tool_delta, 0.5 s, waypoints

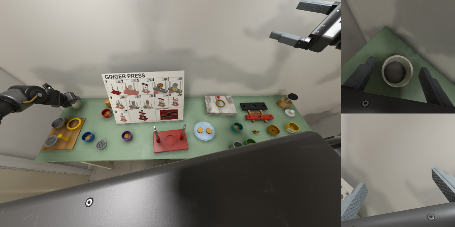R 363 147 427, -64 7 77, 68 -41 61, 110. L -644 592 458, -30 81 51, 86 0 51, 74. Base. Camera 649, 0 85 52, 100 0 0

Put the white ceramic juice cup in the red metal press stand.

R500500500 L486501518500500500500 B500500500
